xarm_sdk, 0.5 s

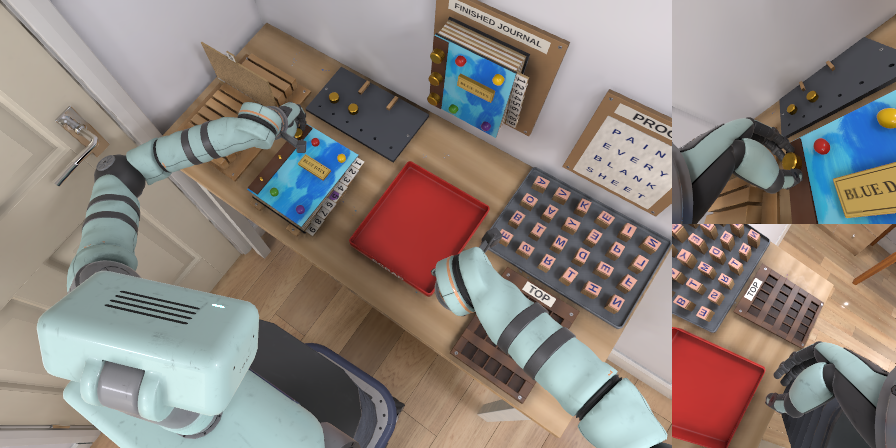R 391 -157 168, 28 65 -71, -28 -65 -71, 19, tips 12 24 104, 20 55 105, 5 56 105. L 548 276 63, -1 -1 -100, -95 -32 1, 21, tips 13 -23 104, 21 -57 106, 5 -57 105. Base. Camera 163 -223 1029, 24 29 -92, 54 -83 -12
right.set_servo_cartesian([390.9, -156.9, 168.0, -135.2, -0.1, -23.4])
right.set_gripper_position(204)
right.move_thumb(12.5, 23.6, 104.2)
right.move_index(20.0, 55.5, 105.2)
right.move_middle(5.4, 55.6, 105.2)
left.set_servo_cartesian([547.7, 276.0, 63.1, 179.3, -0.1, -71.1])
left.set_gripper_position(222)
left.move_thumb(13.0, -23.5, 104.3)
left.move_index(20.7, -57.2, 105.7)
left.move_middle(5.1, -57.1, 105.1)
base.move(0.0, 0.0, 0.0)

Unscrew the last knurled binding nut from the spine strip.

right.set_servo_cartesian([391.4, -156.7, 167.7, -135.2, -0.1, -23.4])
right.set_gripper_position(209)
right.move_thumb(12.3, 23.4, 104.3)
right.move_index(20.2, 56.0, 105.5)
right.move_middle(5.4, 55.8, 105.3)
left.set_servo_cartesian([548.4, 276.2, 63.2, 179.7, -0.1, -134.4])
left.set_gripper_position(277)
left.move_thumb(12.9, -19.8, 104.2)
left.move_index(20.6, -59.2, 105.7)
left.move_middle(5.1, -59.4, 105.3)
base.move(0.1, 0.0, 0.0)
